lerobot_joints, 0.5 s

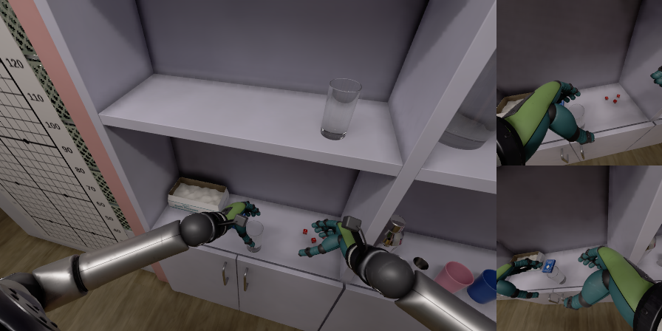R joints 52 30 -81 104 26 -43 108, 507 74 287, -7 74 -67, 99 -5 -15, 84, tips 15 -3 124, 21 96 126, 4 96 126, -12 96 122, -28 97 106. L joints 0 47 -26 113 13 -42 78, 502 236 227, 28 -46 -84, -93 -36 -11, 84, tips 15 3 124, 21 -96 126, 4 -96 126, -13 -96 122, -27 -97 106. Camera 123 41 858, 65 36 -67, 49 -87 0
{"right_j1.pos": 51.7, "right_j2.pos": 30.1, "right_j3.pos": -80.8, "right_j4.pos": 104.0, "right_j5.pos": 25.8, "right_j6.pos": -42.9, "right_j7.pos": 108.3, "right_grip.pos": 87, "right_thumb_x.pos": 15.5, "right_thumb_y.pos": -2.5, "right_thumb_z.pos": 124.2, "right_index_x.pos": 20.9, "right_index_y.pos": 96.1, "right_index_z.pos": 125.5, "right_middle_x.pos": 4.0, "right_middle_y.pos": 96.5, "right_middle_z.pos": 125.5, "right_ring_x.pos": -12.4, "right_ring_y.pos": 96.2, "right_ring_z.pos": 121.7, "right_little_x.pos": -27.7, "right_little_y.pos": 97.1, "right_little_z.pos": 106.1, "left_j1.pos": -0.1, "left_j2.pos": 46.7, "left_j3.pos": -25.7, "left_j4.pos": 113.4, "left_j5.pos": 12.9, "left_j6.pos": -42.2, "left_j7.pos": 77.8, "left_grip.pos": 87, "left_thumb_x.pos": 14.9, "left_thumb_y.pos": 2.7, "left_thumb_z.pos": 124.3, "left_index_x.pos": 21.4, "left_index_y.pos": -95.9, "left_index_z.pos": 125.6, "left_middle_x.pos": 3.8, "left_middle_y.pos": -96.1, "left_middle_z.pos": 125.6, "left_ring_x.pos": -12.6, "left_ring_y.pos": -96.4, "left_ring_z.pos": 121.7, "left_little_x.pos": -27.4, "left_little_y.pos": -97.0, "left_little_z.pos": 106.1}

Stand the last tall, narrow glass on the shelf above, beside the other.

{"right_j1.pos": 42.2, "right_j2.pos": 18.5, "right_j3.pos": -78.7, "right_j4.pos": 77.7, "right_j5.pos": 8.3, "right_j6.pos": -26.5, "right_j7.pos": 110.3, "right_grip.pos": 87, "right_thumb_x.pos": 16.0, "right_thumb_y.pos": -2.7, "right_thumb_z.pos": 124.4, "right_index_x.pos": 21.1, "right_index_y.pos": 95.2, "right_index_z.pos": 125.5, "right_middle_x.pos": 4.0, "right_middle_y.pos": 96.3, "right_middle_z.pos": 125.5, "right_ring_x.pos": -12.3, "right_ring_y.pos": 96.4, "right_ring_z.pos": 121.7, "right_little_x.pos": -27.5, "right_little_y.pos": 97.2, "right_little_z.pos": 106.4, "left_j1.pos": 0.9, "left_j2.pos": 47.0, "left_j3.pos": -28.0, "left_j4.pos": 88.7, "left_j5.pos": 23.2, "left_j6.pos": -18.5, "left_j7.pos": 77.4, "left_grip.pos": 88, "left_thumb_x.pos": 15.0, "left_thumb_y.pos": 2.7, "left_thumb_z.pos": 124.6, "left_index_x.pos": 21.4, "left_index_y.pos": -96.1, "left_index_z.pos": 125.6, "left_middle_x.pos": 3.8, "left_middle_y.pos": -95.5, "left_middle_z.pos": 125.6, "left_ring_x.pos": -12.6, "left_ring_y.pos": -96.6, "left_ring_z.pos": 121.7, "left_little_x.pos": -27.4, "left_little_y.pos": -97.2, "left_little_z.pos": 106.2}
